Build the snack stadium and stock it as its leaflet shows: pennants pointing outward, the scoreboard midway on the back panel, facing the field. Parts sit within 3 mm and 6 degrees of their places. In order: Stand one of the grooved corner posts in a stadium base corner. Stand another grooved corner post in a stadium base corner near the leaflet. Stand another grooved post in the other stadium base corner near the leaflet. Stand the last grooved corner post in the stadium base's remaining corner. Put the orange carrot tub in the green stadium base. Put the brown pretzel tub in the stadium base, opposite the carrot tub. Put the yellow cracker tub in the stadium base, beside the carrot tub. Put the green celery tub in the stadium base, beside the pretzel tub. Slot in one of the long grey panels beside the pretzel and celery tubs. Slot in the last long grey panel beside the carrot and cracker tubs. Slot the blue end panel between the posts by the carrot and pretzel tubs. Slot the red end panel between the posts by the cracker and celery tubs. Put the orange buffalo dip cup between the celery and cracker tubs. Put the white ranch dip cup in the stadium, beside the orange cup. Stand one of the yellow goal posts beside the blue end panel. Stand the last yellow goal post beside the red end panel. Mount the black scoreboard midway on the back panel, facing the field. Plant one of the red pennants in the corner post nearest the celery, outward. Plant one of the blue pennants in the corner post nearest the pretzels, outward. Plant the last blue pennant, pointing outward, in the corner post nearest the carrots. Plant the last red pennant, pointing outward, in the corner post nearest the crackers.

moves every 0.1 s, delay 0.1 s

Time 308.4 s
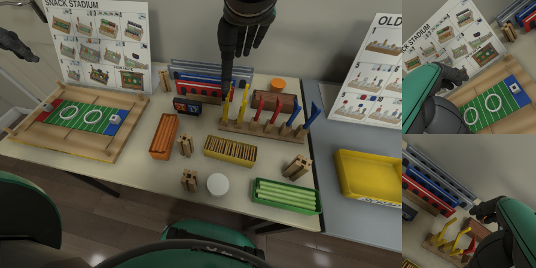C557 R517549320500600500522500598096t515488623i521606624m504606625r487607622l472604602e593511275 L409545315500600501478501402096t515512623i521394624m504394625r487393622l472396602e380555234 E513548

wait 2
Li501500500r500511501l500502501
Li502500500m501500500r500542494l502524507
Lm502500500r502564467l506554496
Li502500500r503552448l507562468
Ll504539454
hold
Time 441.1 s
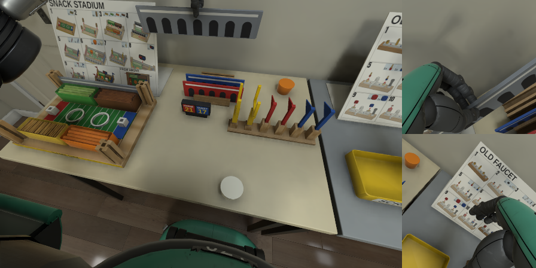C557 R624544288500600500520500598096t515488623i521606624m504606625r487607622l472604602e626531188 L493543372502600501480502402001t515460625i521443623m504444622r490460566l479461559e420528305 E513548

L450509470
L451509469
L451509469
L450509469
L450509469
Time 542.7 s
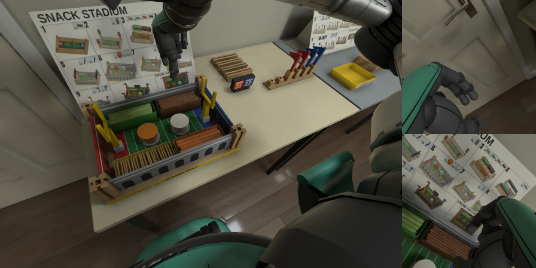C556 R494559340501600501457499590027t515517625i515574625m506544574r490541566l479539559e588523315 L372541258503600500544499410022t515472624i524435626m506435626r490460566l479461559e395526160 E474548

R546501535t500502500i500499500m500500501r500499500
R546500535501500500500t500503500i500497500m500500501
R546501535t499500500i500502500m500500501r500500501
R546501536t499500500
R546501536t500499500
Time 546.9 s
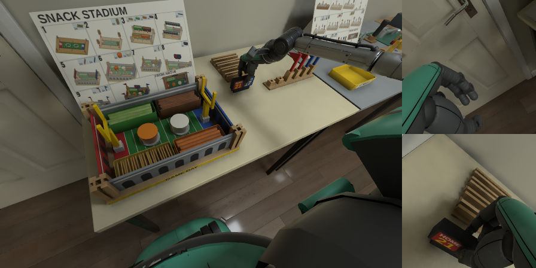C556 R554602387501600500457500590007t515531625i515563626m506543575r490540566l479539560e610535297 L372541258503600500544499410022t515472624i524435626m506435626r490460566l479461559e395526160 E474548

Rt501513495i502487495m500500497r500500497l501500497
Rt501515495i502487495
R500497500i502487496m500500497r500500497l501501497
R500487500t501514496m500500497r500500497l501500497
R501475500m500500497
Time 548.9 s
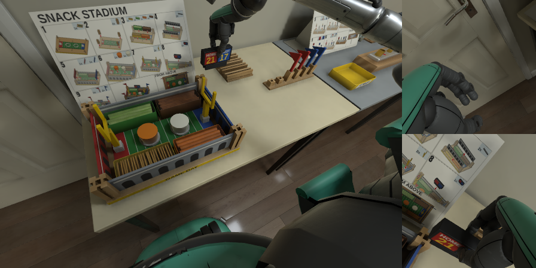C556 R518567371501600500457500590006t515532624i516562625m507545562r490543556l478541551e602531305 L372541258503600500544499410022t515472624i524435626m506435626r490460566l479461559e395526160 E474548

R448500476500499500500e470498521
R448500477
R448499476
R448501476
R449501477e458499517
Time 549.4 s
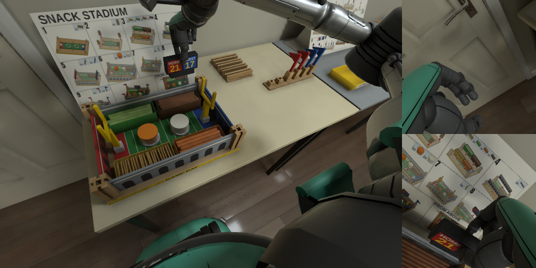C556 R492567359501600500456500590006t515532624i516562625m507545562r490543556l478541551e586531316 L372541258503600500544499410022t515472624i524435626m506435626r490460566l479461559e395526160 E474548

R450504477e458498514
R454507479
R469514485
R485521492
R497516498
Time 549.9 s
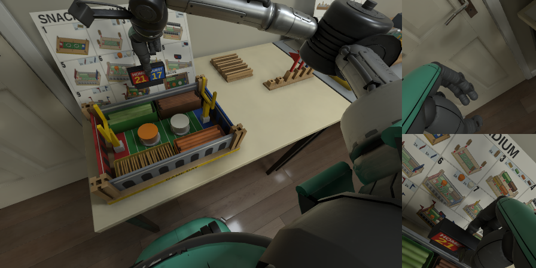C556 R471572350501600500456500590006t515532624i516562625m507545562r490543556l478541551e566532323 L372541258503600500544499410022t515472624i524435626m506435626r490460566l479461559e395526160 E474548

R500506500
hold
hold
R500503500
R501507501502501501500
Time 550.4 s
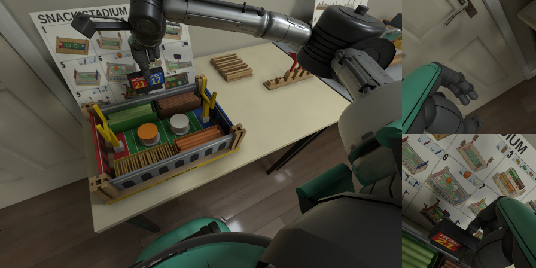C556 R470575349501600500456500590006t515532624i516562625m507545562r490543556l478541551e565533323 L372541258503600500544499410022t515472624i524435626m506435626r490460566l479461559e395526160 E474548

R501509502502502501500
R501508501502502500500
R500507500
R500505500
R500502500
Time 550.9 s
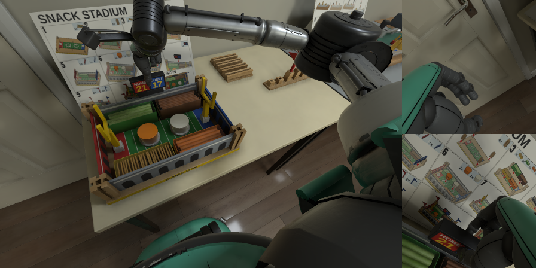C556 R470579350501600503458498591006t515532624i516562625m507545562r490543556l478541551e565535322 L372541258503600500544499410022t515472624i524435626m506435626r490460566l479461559e395526160 E474548

hold
hold
R500502500
R500505499
R500507499
R500508499
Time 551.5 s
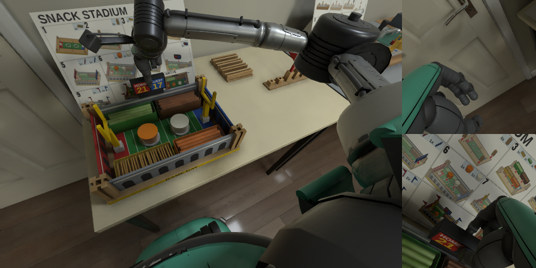C556 R470581350501600503458498591006t515532624i516562625m507545562r490543556l478541551e565536322 L372541258503600500544499410022t515472624i524435626m506435626r490460566l479461559e395526160 E474548

R500509500
R500509500
R501506500
hold
hold
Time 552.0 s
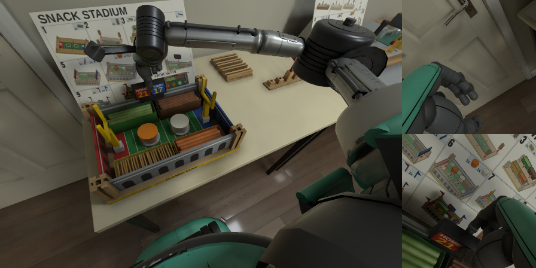C556 R470585350501600503458497591006t515532624i516562625m507545562r490543556l478541551e565538322 L372541258503600500544499410022t515472624i524435626m506435626r490460566l479461559e395526160 E474548

R500500500
Rt501510497i501490497e500495501
R500501500t500503499i500497499
Rt500499500i500501500
Rt500499500i500501500
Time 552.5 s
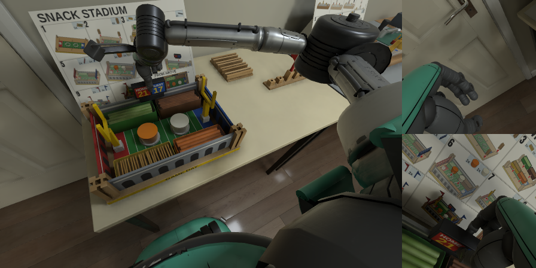C556 R470584350501600503458497591008t515531624i515563625m507545562r490543556l478541551e566536322 L372541258503600500544499410022t515472624i524435626m506435626r490460566l479461559e395526160 E474548

Rt500498500i500502500
Rt500498500i500502500
Rt500494500i500506500m500500502r500499501l500499501
R500500500t500491500i500508500m500499506r500499502l501498503
Ri500507500m500499508r500498506l500498505
Rm500498508r500499504
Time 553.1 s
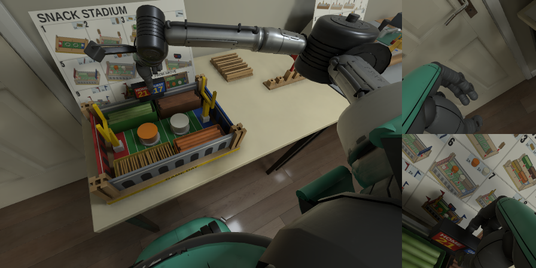C556 R470585350501600503458498591019t515523624i515571625m507544566r490542557l479540553e566536322 L372541258503600500544499410022t515472624i524435626m506435626r490460566l479461559e395526160 E474548

Rm500500506r500499507
Rr500499505l501500502
Rr500499503
R500499500m500500501r500500502l501500502
R500498500r500500501l500500502
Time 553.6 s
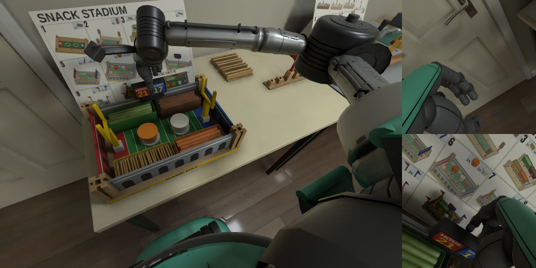C556 R470585350501600503458498591023t515521624i515573625m507544573r490540565l479539557e566536322 L372541258503600500544499410022t515472624i524435626m506435626r490460566l479461559e395526160 E474548

hold
R500496500
R500490500l500500501
R500482500
R500479500
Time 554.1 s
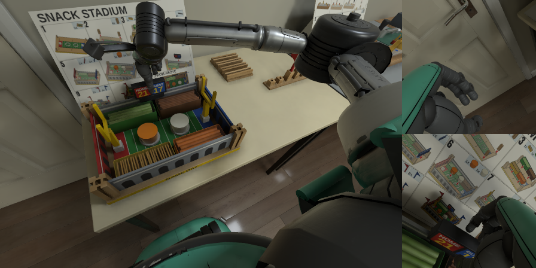C556 R470582350501600503458498591023t515520624i515573625m507543574r490540566l479539559e566535322 L372541258503600500544499410022t515472624i524435626m506435626r490460566l479461559e395526160 E474548

R501480499
R501487499
R500494500
hold
hold
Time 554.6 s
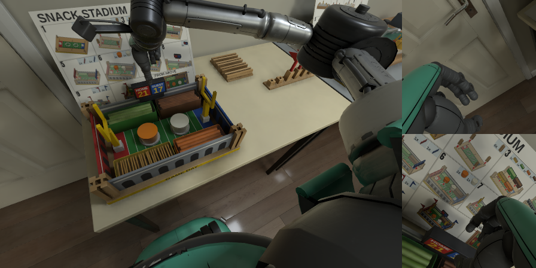C556 R470575350501600503458497591023t515520624i515573625m507543574r490540566l479539560e565533323 L372541258503600500544499410022t515472624i524435626m506435626r490460566l479461559e395526160 E474548

R507491502500502500500t501502500i500498500
R516482506500505500500t501504500i500496500
R532484513500510500500t500504500
R546494518499514500500t500504500i500496500e531496492
R554499521499517500500t500502500e537497489
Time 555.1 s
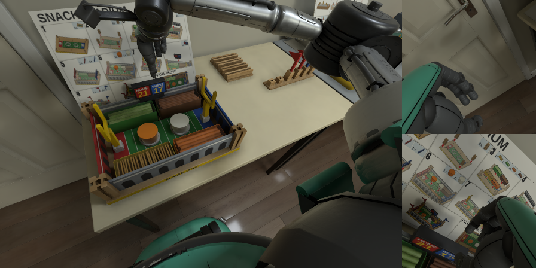C556 R479570353501600503467497595018t515524624i515570625m507543574r490540566l479539560e574531321 L372541258503600500544499410022t515472624i524435626m506435626r490460566l479461559e395526160 E474548

R555500521499518500500t500507499i500493499m500500498r500500498l500500498e535498488
R554501521500518500500t500499500i500499500m500500501r499500500l501500500e532500487
R554500521500517500500t500504499i500495499m499500500r500500499l500500499e530500486
R554499521499517500500t500498501i500502501m500500501r500500501l500500501e528498485
R554500521499518499500
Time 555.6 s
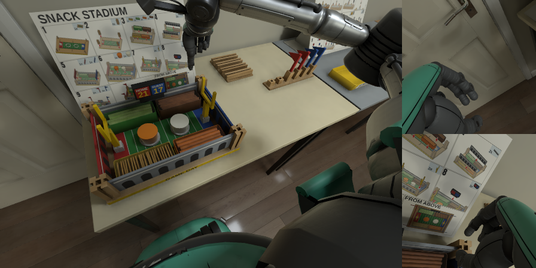C556 R507570364500600502498498600011t515528624i516565625m506543574r490540565l479539559e591531314 L372541258503600500544499410022t515472624i524435626m506435626r490460566l479461559e395526160 E474548

R554499522499518499500
R554500521499517500500
R555500522500517500500
R555500522500518499500
R555500521499518499500
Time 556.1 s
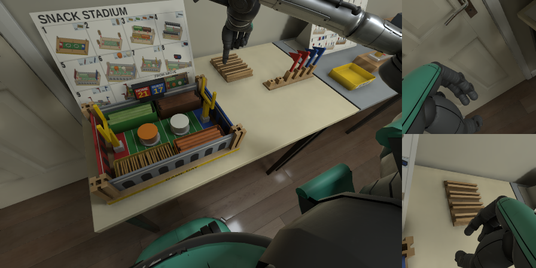C556 R535571375501600500529499596014t515526625i516567626m507543574r490540566l478539560e601531306 L372541258503600500544499410022t515472624i524435626m506435626r490460566l479461559e395526160 E474548

R554500521499517500500
R554500521500517500500
R554500521500518500500
R554500521500518500500e506496494
R554499522500517499500
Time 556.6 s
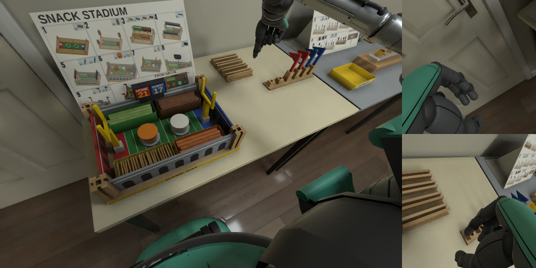C556 R560571384501600499554501584014t515526625i516567626m507543574r490540566l478539560e605531303 L372541258503600500544499410022t515472624i524435626m506435626r490460566l479461559e395526160 E474548

R555499522500517499500
R555500521500518500500
R554500521500518500500
R554500521500517499500
R553501521500517499500
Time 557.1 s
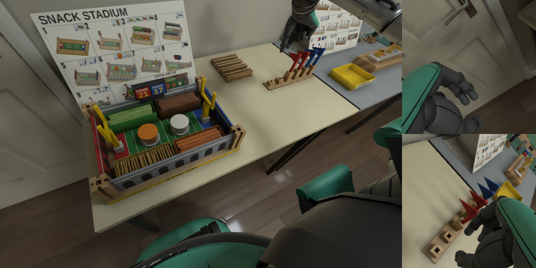C556 R588571395500600498578502563014t515526625i516567626m507543574r490540566l478539560e605531303 L372542258503600500544499410022t515472624i524435626m506435626r490460566l479461559e395526160 E474548

R550503520500516499500
R535511515500511499500
R519517508500506499500
R507514503501503499500e498500502
R501505501501501500500
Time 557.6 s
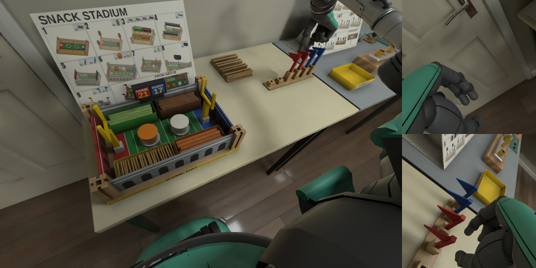C556 R609576403500600496590502544014t515526625i516567626m507543574r490540566l478539560e598532309 L372542258503600500544499410022t515472624i524435626m506435626r490460566l479461559e395526160 E474548

hold
hold
R501508501500500498500
R502517502
R501522502
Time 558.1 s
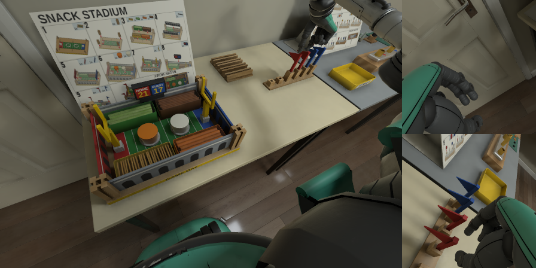C556 R610578403501600497590500543014t515526625i516567626m507543574r490540566l478539560e598532309 L372541258503600500544499410022t515472624i524435626m506435626r490460566l479461559e395526160 E474548

R500519501
R499511500
R500504500
hold
hold
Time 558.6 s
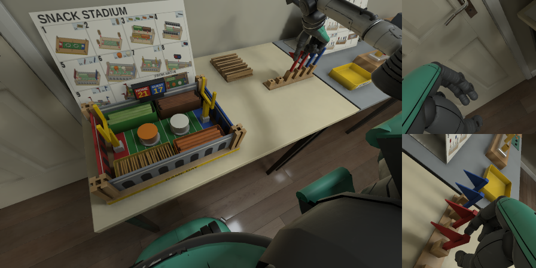C556 R610585404501600497590500543014t515526625i516567626m507543574r490540566l478539560e598534309 L372541258503600500544499410022t515472624i524435626m506435626r490460566l479461559e395526160 E474548

Rt505506501i502495500
Rt504504501i502496500
Rt503505501i502496500
Rt502508499i502495499
Rt501508499i501495499
Ri502495499
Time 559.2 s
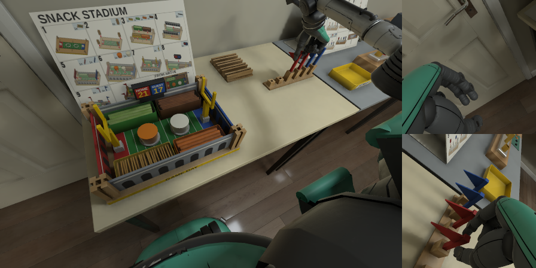C556 R610585404501600497590500543003t520534625i519561625m507543574r490540566l478539560e598534309 L372541258503600500544499410022t515472624i524435626m506435626r490460566l479461559e395526160 E474548

Ri501495499
Rt500505499
Rt500507498i501495499
Rt502509497i501494498
Rt502510497
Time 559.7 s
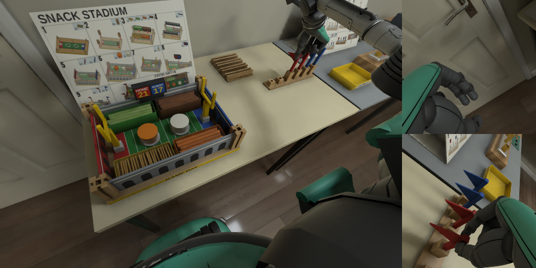C556 R610585404501600497590500543000t520538625i520559626m507543574r490540566l478539560e598534309 L372541258503600500544499410022t515472624i524435626m506435626r490460566l479461559e395526160 E474548

Rt502510497
R499498500t502511497
R499489500
R500478500501499499500
R500471500
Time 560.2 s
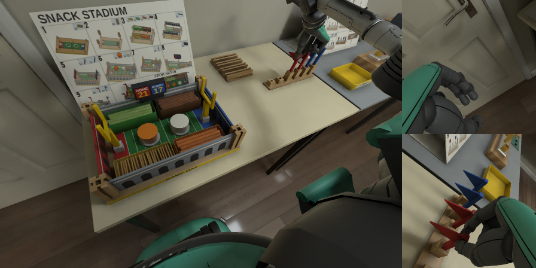C556 R610582403501600497590500543000t522540625i521560626m507543574r490540566l478539560e598533309 L372541258503600500544499410022t515472624i524435626m506435626r490460566l479461559e395526160 E474548

R500470499500500500500
R500469500
R497470499
R483475493500496500500
R468480486500492500500
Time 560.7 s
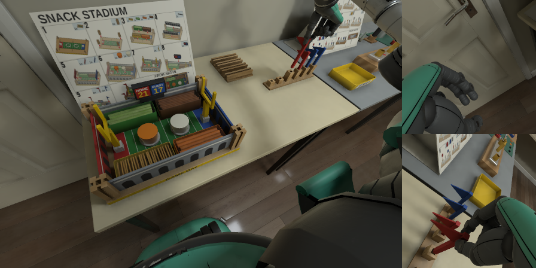C556 R609567403501600498590500544000t522540625i521560626m507543574r490540566l478539560e598529308 L372541258503600500544499410022t515472624i524435626m506435626r490460566l479461559e395526160 E474548

R457485481500489500500
R451489479500487500500e511498491
R448492478499486500500e508496493
R447492477499487500500
R447492477499487501500
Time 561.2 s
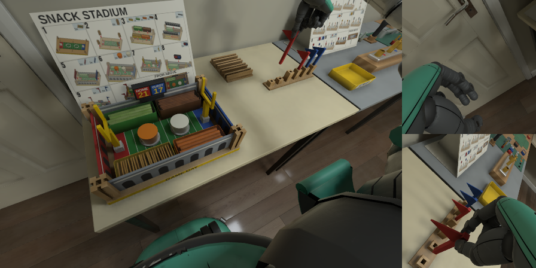C556 R586560394503600499579499562000t522540625i521560626m507543574r490540566l478539560e603528304 L372541258503600500544499410022t515472624i524435626m506435626r490460566l479461559e395526160 E474548

R447492478499487501500
R447492478499486501500
R446493477499486501500
R447493477499487500500
R448492478499487500500e489495509
